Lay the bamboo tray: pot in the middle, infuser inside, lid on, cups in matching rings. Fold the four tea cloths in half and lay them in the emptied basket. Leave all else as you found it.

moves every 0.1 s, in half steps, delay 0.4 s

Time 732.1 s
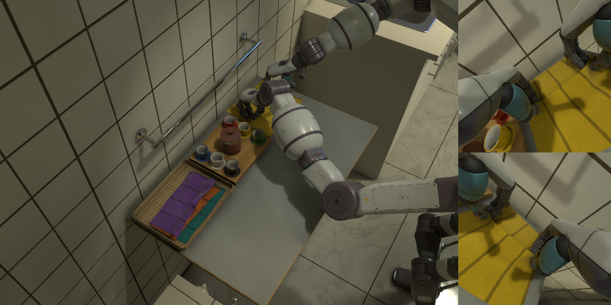C551 R539817584500600501408499540007t523549650i530577653m506576653e666718604 L512816549498600502572503431003t523450650i530428653m506424653e578782427

Rt500502500i500494499 Lm500501500
Rt500502500i500493499m500498500 Lm500501500
Rt500502500
Rt499503499i500493498m500498499 Lt500497499m500501500
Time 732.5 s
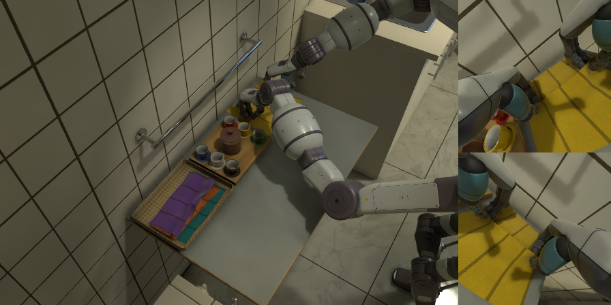C551 R539817584500600501408500540003t523550650i530575654m506573653e666718604 L512816550498600502572503431000t523449650i530429653m506427653e578782427

Rm500498499
Rm500498500 Lt500498500
Rt500501500
R502506500 L500506498t500499500i500504499
R502502500i499495499 L500502498
R502494498 L502494500m500500501
R502482498500500500500 L502484500
R502472498i500496499 L502472500
R502470500t500502500m500499500 L502468500m500501500
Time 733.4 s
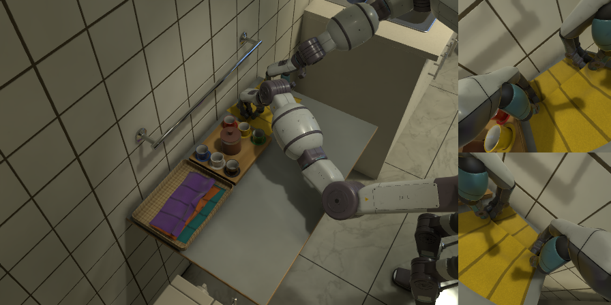C551 R539817584500600501408500540000t523551650i530571654m506570653e666718604 L512816549498600502572502431000t523448651i530429653m506429653e578782427

R500472500 L500472500
R500476500 L500478500
R500482498t500503499i500496498m500498499 L500482500
R500490500 L500488500
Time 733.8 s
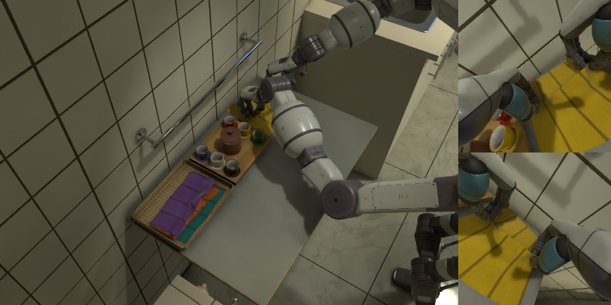C551 R540814583500600501408500540000t522551651i529570654m506570653e667717605 L512813549498600501572502431000t522449651i530430653m506428654e578781427

R500494500 L500494502
Rm500499500
L500500500
hold
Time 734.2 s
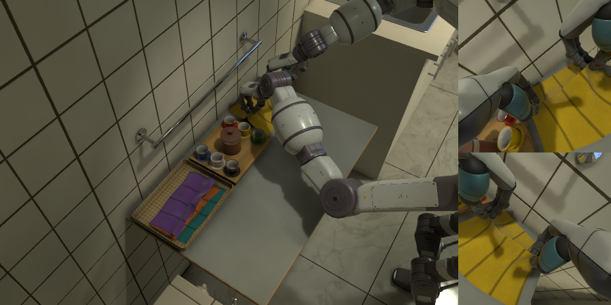C551 R540808583500600501408500540000t522551651i530570654m506569653e668715605 L512807549498600501572502431000t522450651i530431653m506429653e577779427

Ri500496499
hold
hold
hold
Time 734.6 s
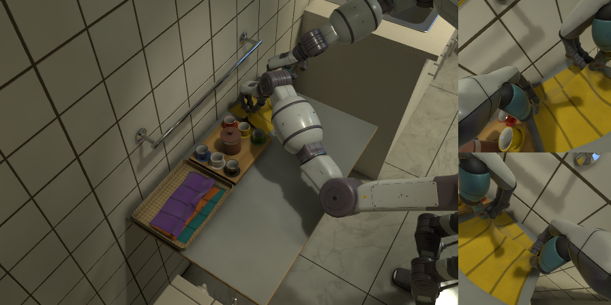C551 R540808583500600501408500540000t522551651i530570653m506569654e669715605 L512807549498600501572502431000t522450651i530431653m506429653e576779428

hold
hold
hold
R500496500 L500494500
R500492500 L500488500
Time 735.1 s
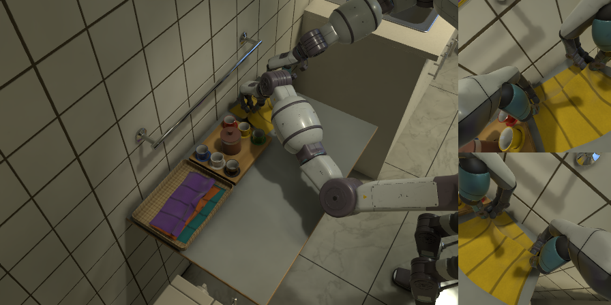C551 R540808583500600501408500540000t522550651i530570654m506569654e668715605 L512807549498600501572502431000t522449651i530431653m506429653e576779428

R500488500 L500482500
R500488500 L502484500
L500490500
hold
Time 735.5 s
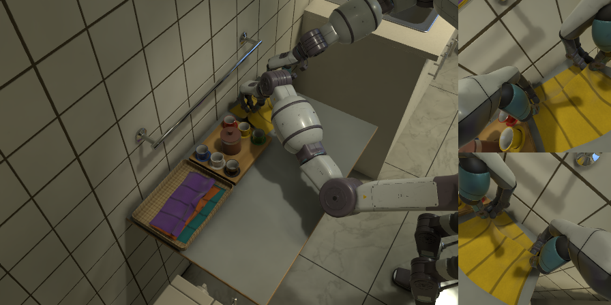C551 R540808583500600501408500540000t522550651i530570654m506569654e669714605 L512806549499600501572502431000t522449651i530431653m506429653e576779428

R502506500 L500508500
R502510498 L500514500
R502514498t500501500i500498499m500501500 L500518500t500501500i500501500m500499500
R500514500t499496501i500501500m500503500 L500518500t500505502i500497501m500497501
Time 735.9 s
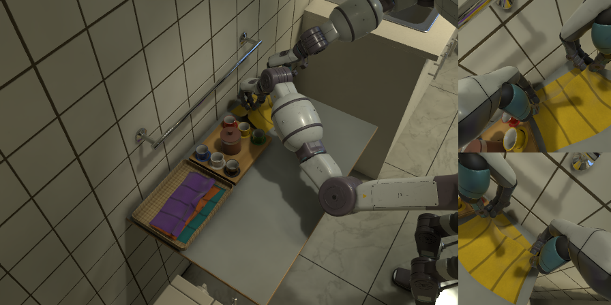C551 R540805583500600501408500540000t522550651i530570654m506569654e669714605 L512803549498600501572502431000t522449651i530431653m506429653e576777428

R500514500t499489502i500507501m500508501 L500518500t500511502i500493501m500494501
R500514500t499492502i500504501m500504501 L500516500t500508502i500495501m500497501
R502514500t500492501i500506501m500505501 L500514502t500508501i500494501m500495500
R502514500t500497500i500501500m500501500 L500514502t500502500i500498500m500499500
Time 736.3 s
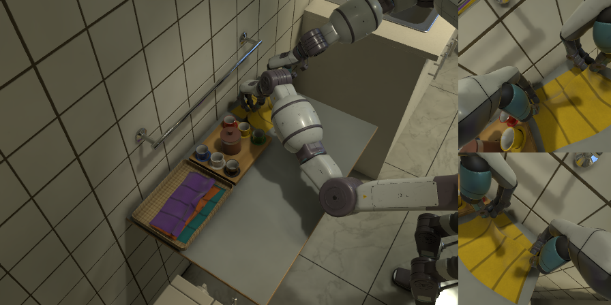C551 R540808583500600501408500540000t522550651i530570654m506569654e669714605 L512806549499600501572502431000t522450651i530431653m506429653e576778428

R500514500t500495500i500504500m500504500e496500499 L500514500500500498500t500505500i500495500m500496500
R500514500498502500500t500499500i500501500m500501500e496500499 L498514498t500501500i500499500m500499500
R500514498t500497500i500504500m500504500 L498516500t500504500i500496500m500496500
R502516500t500494500i500506500m500506500 L500516500t500506500i500494500m500494500
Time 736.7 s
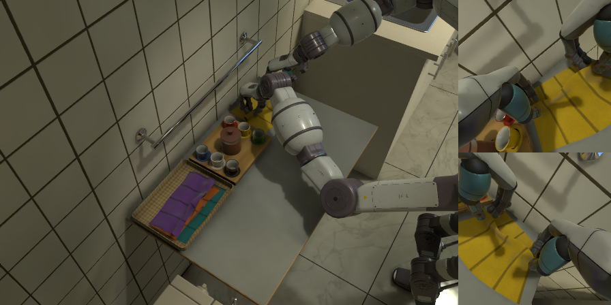C551 R540811583500600501408500540015t521541653i530576655m506576655e668716605 L512809550499600501572502431016t522460653i530424655m506423654e577780428

R502516500t500493500i500507500m500507500 L502516502t500507500m500493500
R502514500m500505500 L500514500i500496500
R502512500 L500510500m500498500
R500508500500500502500 L500506500
